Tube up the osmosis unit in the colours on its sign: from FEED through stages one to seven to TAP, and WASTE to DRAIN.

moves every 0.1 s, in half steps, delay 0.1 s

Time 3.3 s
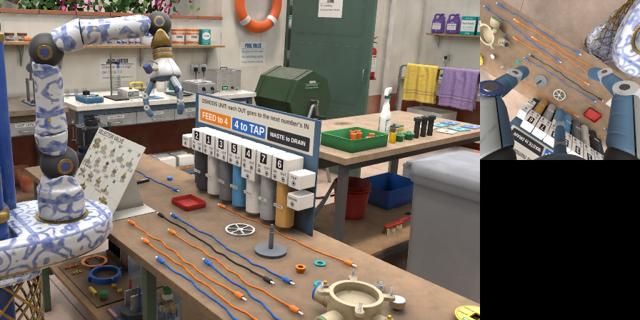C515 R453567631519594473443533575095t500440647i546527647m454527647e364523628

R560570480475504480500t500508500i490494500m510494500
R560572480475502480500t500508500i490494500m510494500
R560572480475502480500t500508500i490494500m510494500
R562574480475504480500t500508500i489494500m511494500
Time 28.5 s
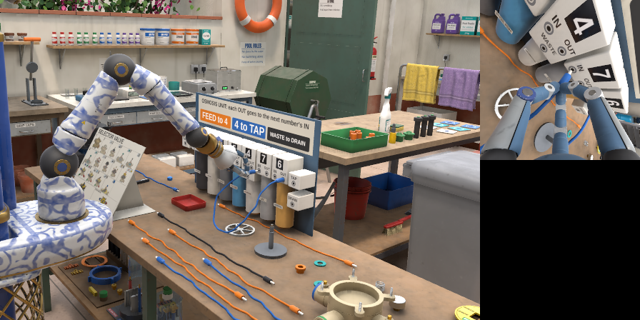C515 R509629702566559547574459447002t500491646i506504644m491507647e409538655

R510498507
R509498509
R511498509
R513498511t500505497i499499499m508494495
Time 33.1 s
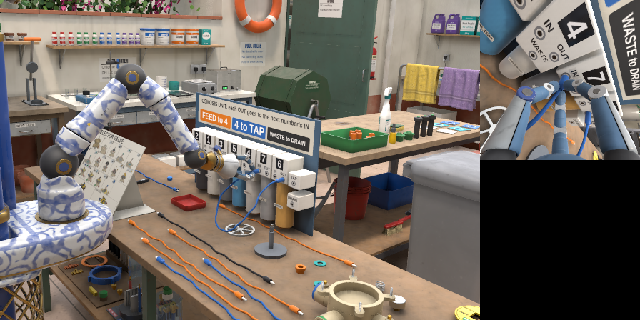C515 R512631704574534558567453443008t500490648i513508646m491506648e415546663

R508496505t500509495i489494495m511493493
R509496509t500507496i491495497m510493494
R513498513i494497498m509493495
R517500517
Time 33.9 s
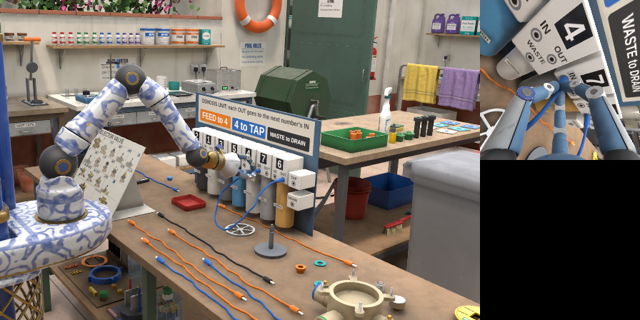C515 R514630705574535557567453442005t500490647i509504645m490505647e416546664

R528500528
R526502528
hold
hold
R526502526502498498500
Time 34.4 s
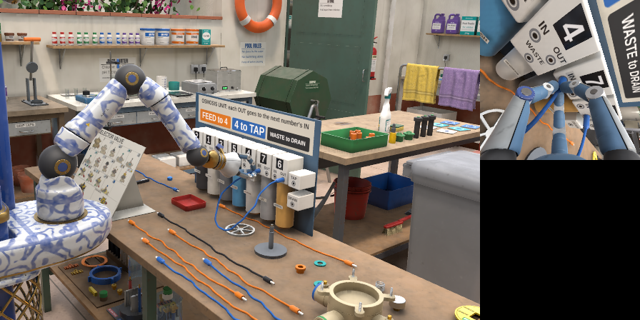C515 R514630706574535557567453443006t500489647i508504644m489504646e416547664

R518502521
R507502509
R500502502t500507496i497499499m510496496
R498502498t500502498i500501500m505499498
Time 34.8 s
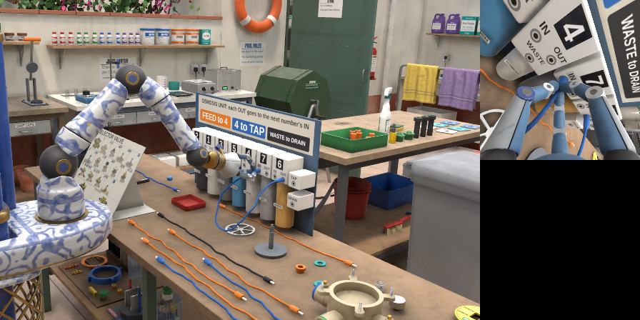C515 R514630706574534558567453443006t500489647i509505645m489505647e415546664

R496498496t500496499i505503501m498502499
R492490495t500493500i506503502m496503500
R482482493500498500500t500493500i505503502m496503500
R471478492500496502500t500497500m497502500
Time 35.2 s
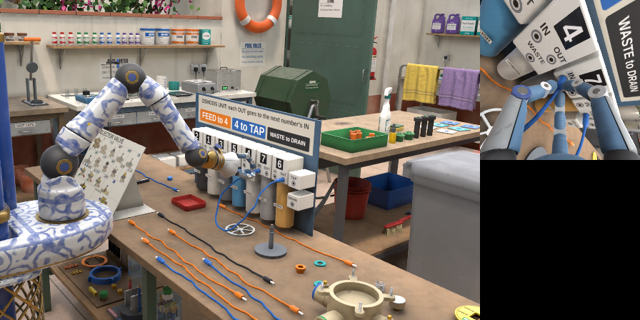C515 R512628705573534559567453443016t500483647i514508646m486508647e414544663

R453476490500490502500i501501500
R432476491498482502500
R412480492496474502500
R398486492496466504500
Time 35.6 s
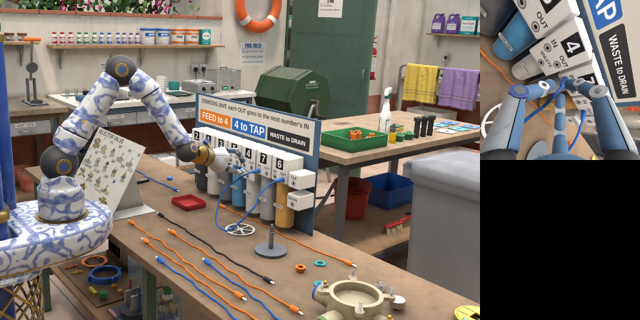C515 R498624703566536566574453452019t500483646i515509647m485509646e406537657

R392496492496460506500
R392508492494456506500
R396518494492452505500
R402528497492448505500
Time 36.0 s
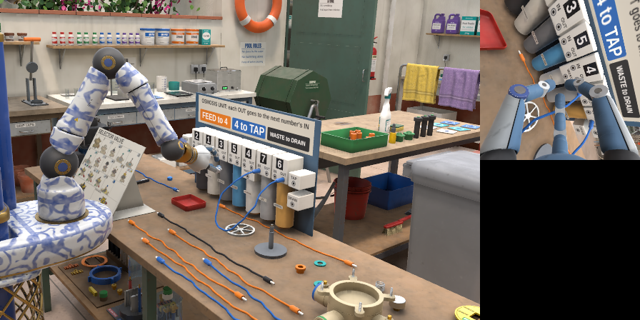C515 R475625701543541581586454478019t500483646i515509647m485509646e401533650

R412538498492448505500
R420546500490446505500
R428554501490444503500
R436560503488444501500
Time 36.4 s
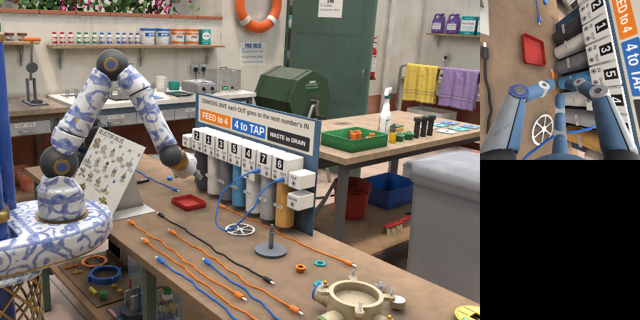C515 R456634701509547588588455515019t500483646i515509647m485509646e407536651

R446566504488444501500
R453572507488444501500
R463576509488446499500
R469578512486446497500
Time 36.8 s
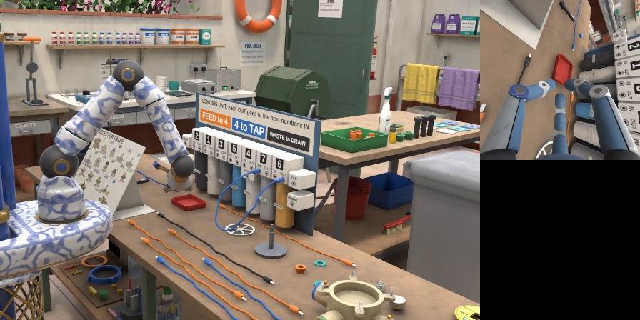C515 R445649703476555580575458551019t500483646i515509647m485509646e418545657

R475576514488452495500
R481572517490460495500
R485562515492472495500
R489550513496484498500
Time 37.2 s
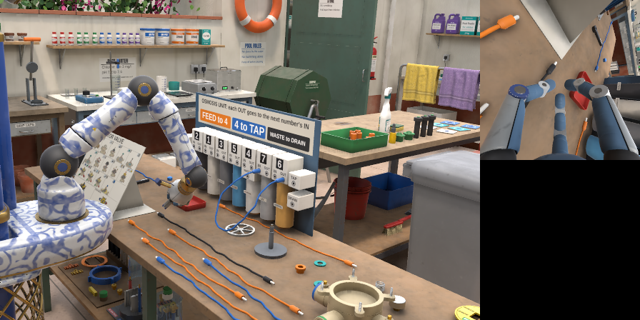C515 R440665705455561566555460574019t500483646i515509647m485509646e426557665

R493532510498494498500
R498514504
hold
hold
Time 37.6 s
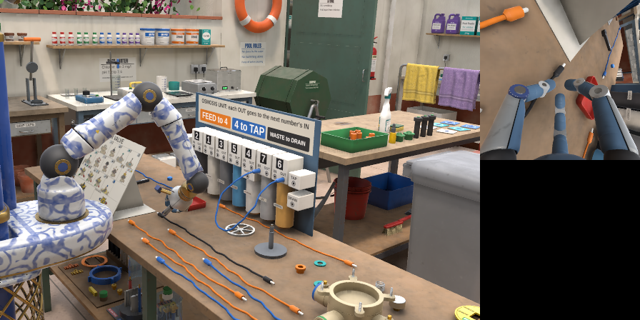C515 R439669706454562564552461576019t500483646i515509647m485509646e427560666

hold
R491510509
R485520519502496502500
R478528524502494502500
R478530524502494500500
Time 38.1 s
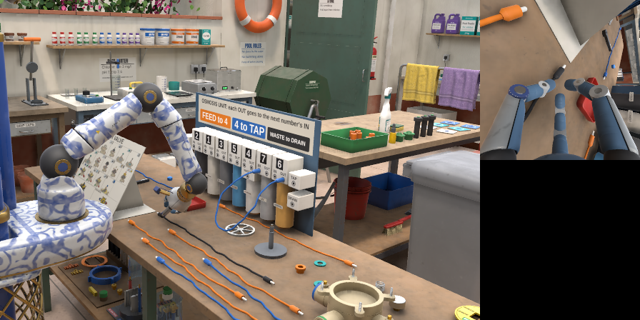C515 R437672709452561563551460576019t500483646i515509647m485509646e428562668

R483526519
R489522513500498500500
R493520508
R496518504t500502500i498499500m502499500
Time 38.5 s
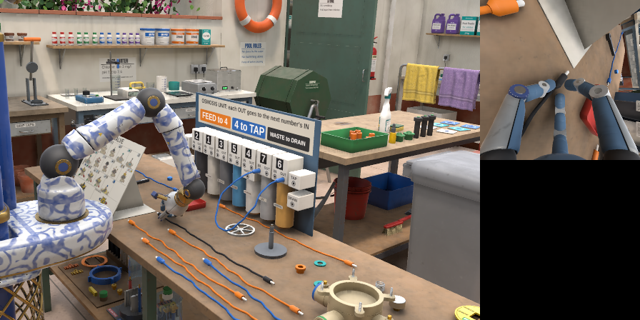C515 R434677713451560562549460577019t500483646i515509647m485509646e430566671

R498514502t500503501i496497500m503498500
R500514502t500502502m502497501
R500512502500500500500t500501502i496497500m501496501
R500508502t500501502i495497500m499497501
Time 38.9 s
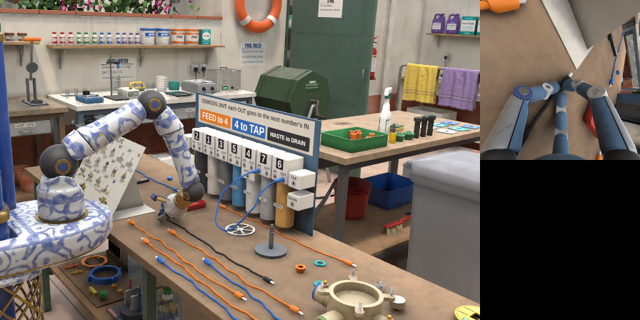C515 R433679713450560563549460577008t500491645i512507647m490509646e430567671

R500490504t500501502i500500499m497498501e492490505
R500466504i500500499e482474503
R500442502t500502499i494497497m505495498e472456494
R500428498t500504497i491495497m508494496e467448488
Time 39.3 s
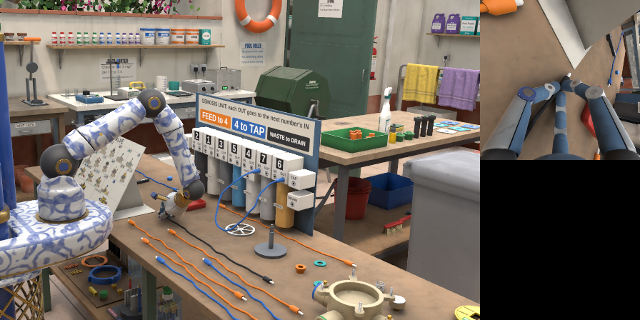C515 R433674713450560563549460577008t500492647i511506646m488508647e427562670

R500436498t500503498i493496498m507495497
R500452500t500504498i495497498m507495496
R500474500t500505497i495497497m508495496
hold
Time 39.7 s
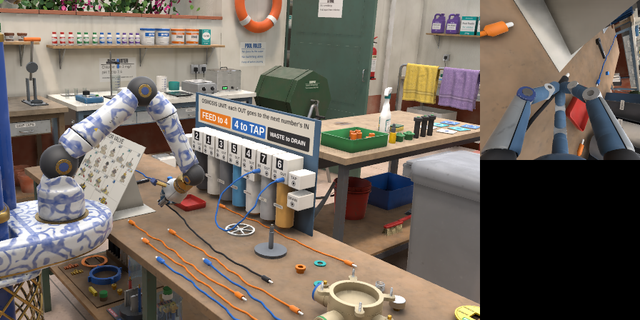C515 R433662713451561563549460577003t500491646i506503646m489506647e422555668

Ri495497497
hold
R500496500
R504484502500506500500
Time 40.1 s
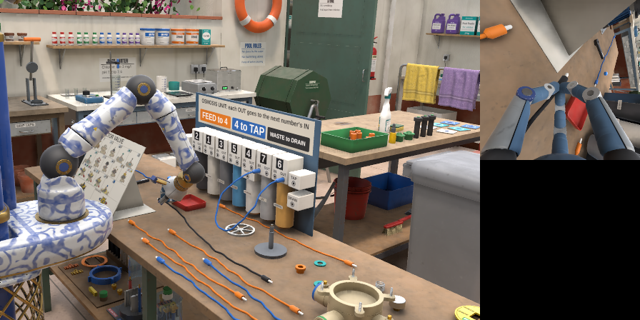C515 R433662713450560563549460577002t500491646i506503645m490506647e422554668

R510472503498512498500
R522464500496520498500
R534460497494528498500
R549456494492536495500
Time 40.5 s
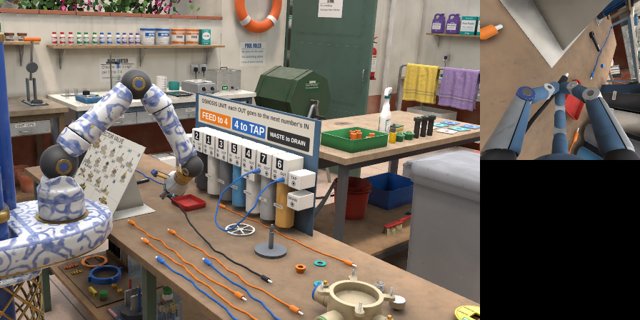C515 R438655713460563567559461571002t500491646i506503645m490506647e417548665

R561450492492544495500
R567448493492550497500
R571446495490552497500
R568446499492554497500
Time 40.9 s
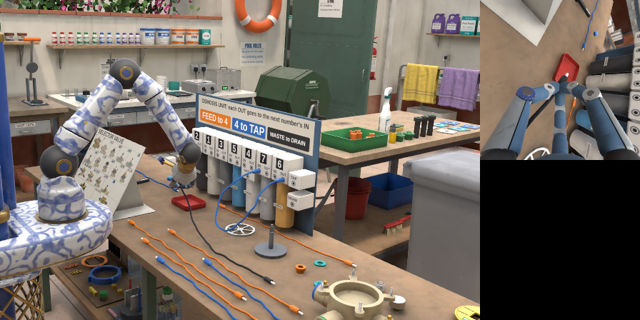C515 R453644712486568572579464549002t500491646i506503645m490506647e409540660

R568446501494554500500
R568448503498556500500
R568450503500556500500
R566454505502556498500
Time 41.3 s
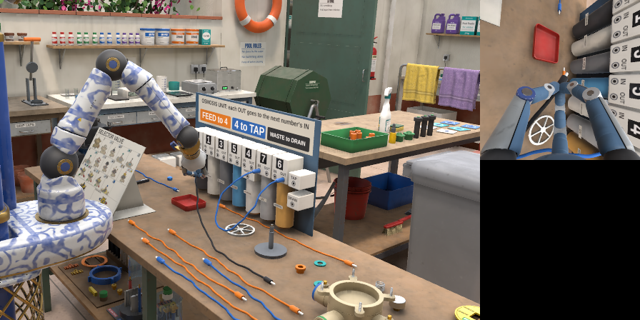C515 R468633712515570570592465515002t500491646i506503645m490506647e400534657

R566460507504556496500
R564468509506556494500
R560478506509554493500e485496515
R550492504511546491500e492504523
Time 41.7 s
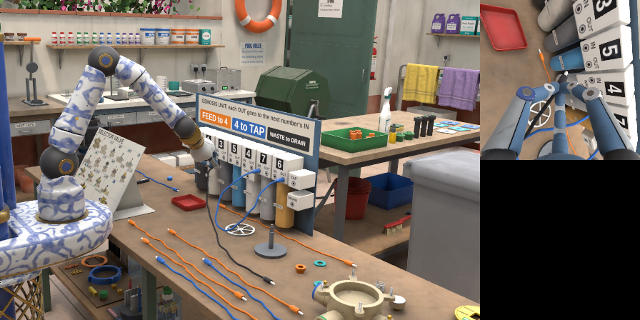C515 R483626714544566561590463476002t500491646i505503645m490506647e396532658

R542506503511540491500
R536516501511532491500
R530524498509524489500
R524536496507514488500
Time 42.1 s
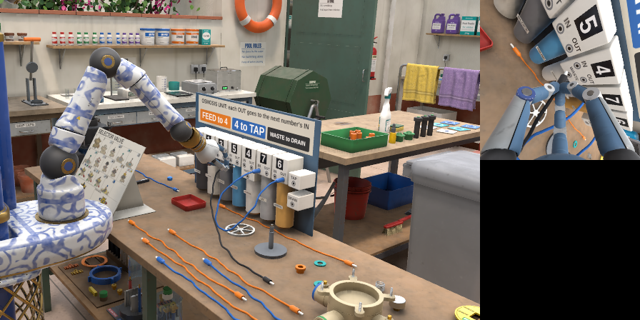C515 R491629713561558553579461453002t500491646i505503645m490506647e396535665

R523544494507508488500
R519544493505504490500
R512536497502502494500
R506520498502500496500
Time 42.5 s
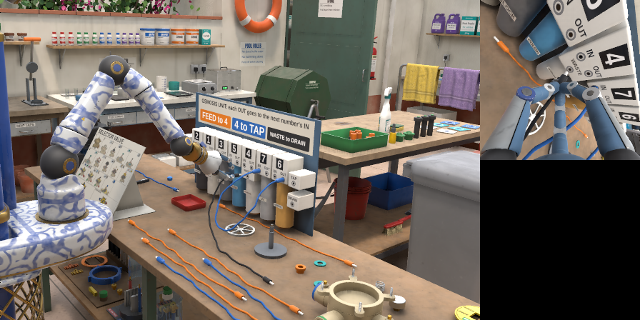C515 R495637712567553553574458448002t500491646i505503645m490506647e401542674

hold
hold
hold
R510504505500506498500
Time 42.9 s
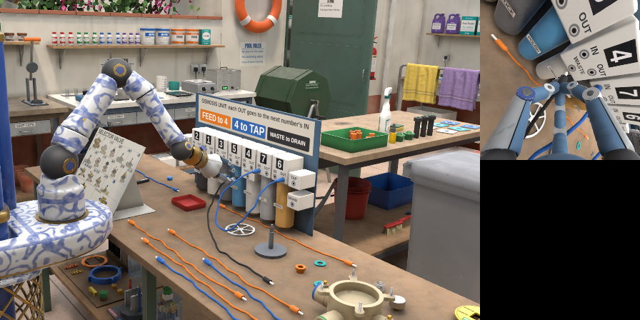C515 R495638712567552553574457448002t500491646i505503645m490506647e402543675

R517506511502512498500
R519506513502512498500
R515502509500508498500
R514500507
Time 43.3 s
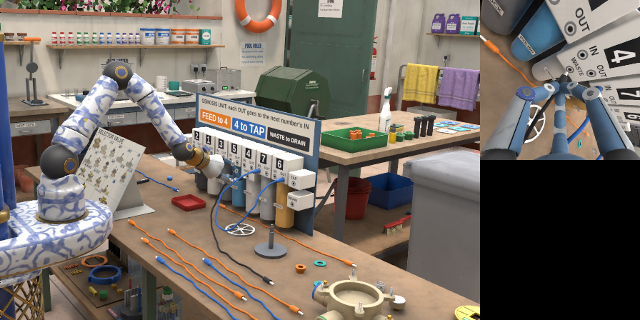C515 R499639714571550549570457443002t500491646i505503645m490506647e402546679

R511500509
R509498509
R509498509t500505498
R513498511
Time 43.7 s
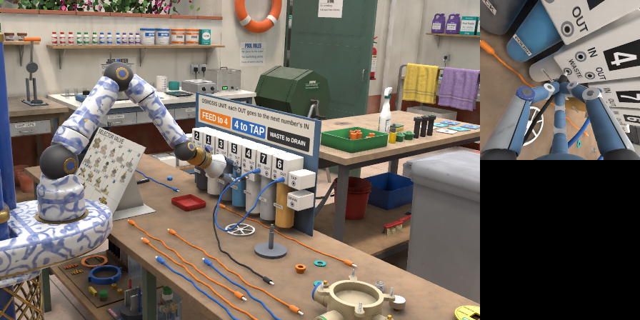C515 R501639715572550548569456443002t500491646i505503645m490506647e402546680

R517498515
R521500518
R519500515t500507497i495497497m510494495
R513500511t500506497i493496496m507496496
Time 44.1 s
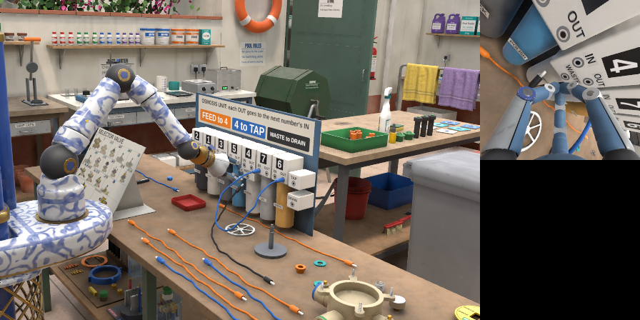C515 R504639718572550548569457443000t500492646i505503645m493504645e404548681

R511498509t500501501i501500502m500500501
R508498507t500504500i498499501m502499501
Rt500504500m503498501
Ri497498500m505497500
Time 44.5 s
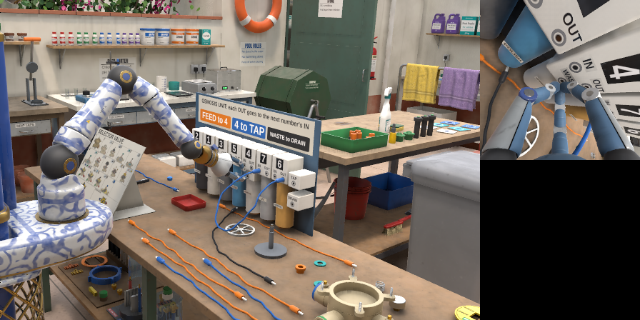C515 R506639720572550549569456443000t500493648i506504647m492504648e404549681

R498500498t500505497i495496497m506497497
R491500491t500507497i493496496m506497496
R485500487m506497496
R487498489i494496497
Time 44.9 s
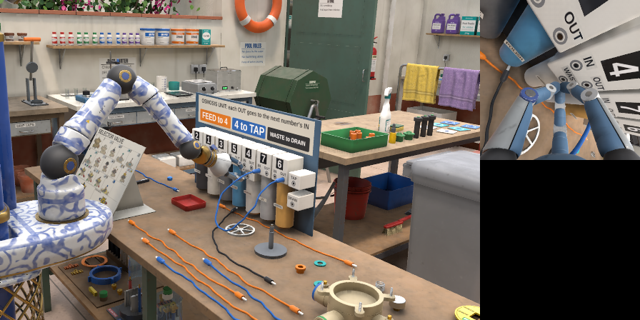C515 R504639718572550549569457443000t500493648i505504647m493504647e403548681

R492500493
hold
Rt500505497
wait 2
R500500498502498496500i495497497m505497497
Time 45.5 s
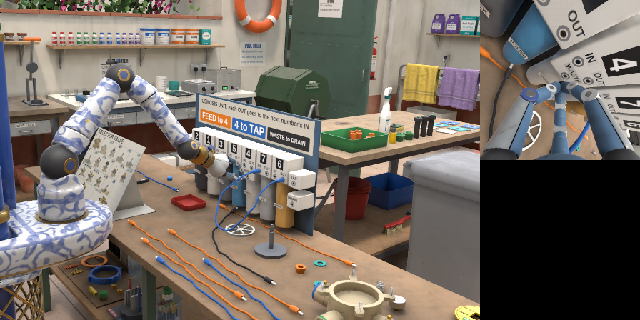C515 R503639717572550549569456443000t500493647i506504648m493504647e403547681

R500500498504496494500t500499498i500500498m500499498
R500502498507494492500t500491499i508504499m494503499
R500504498507494492500t500487499i511506499m490505499
R498506498507494492500
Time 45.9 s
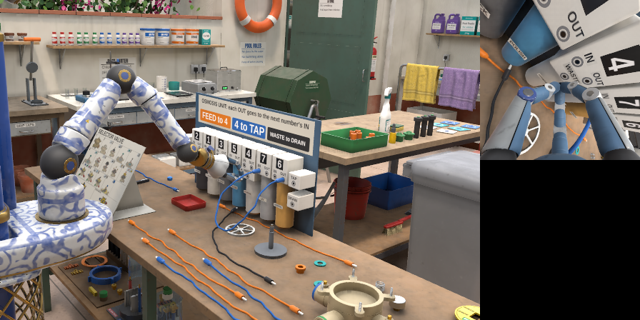C515 R503639717572545552569455443007t500488646i509506646m490505646e405549682

R498508500505494492500
R496510498504496494500
R496510496504498496500t500500501m500501501
R496506498502498496500
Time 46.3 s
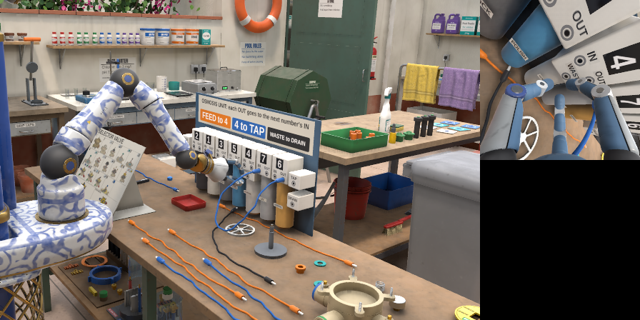C515 R502641717572540556569454444024t500480646i517510646m483509646e407552683

Rt500501500i500499500
R500500500
hold
R500496500t500502500i498499500m502499499
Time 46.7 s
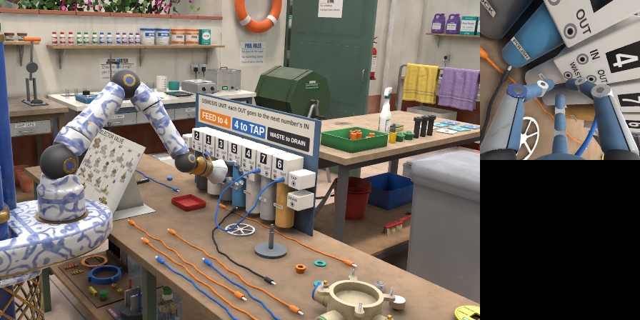C515 R502641717572539557569454444023t500481646i517510646m483510647e407552683

R494484502500500502500t500502499i497499499m504497498
R488468503t500506498i493496497m508495496
R481444507498500504500t500501500i500499500m501500500
R477428508496500504500t500502499i498498499m502499499
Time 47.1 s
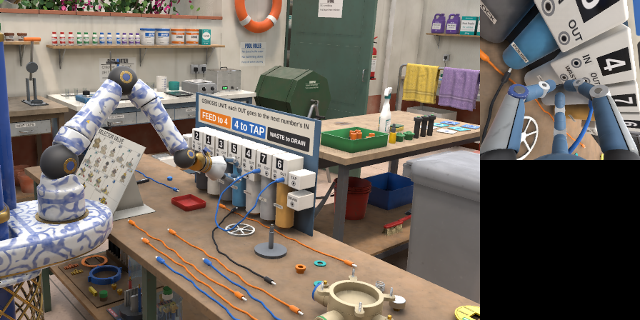C515 R500635718572540557570454444012t500485645i512507645m489507645e402547680

R476414504496500506500t500498501i502501502m497502502
R474408496496500506500
R476410478
R477414464502500498500
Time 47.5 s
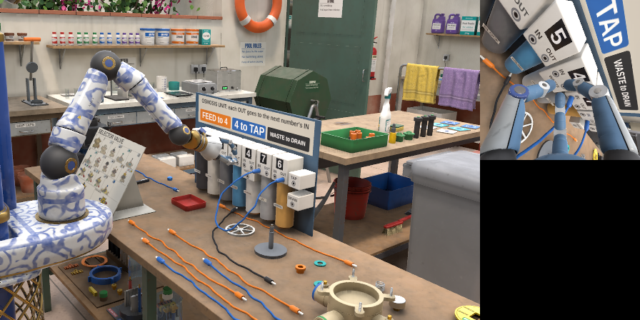C515 R494616716571544556571455446017t500483646i514508646m486508646e391534667

R481408458504500494500
R485400461504500494500
R490402469504500496500
R493416481
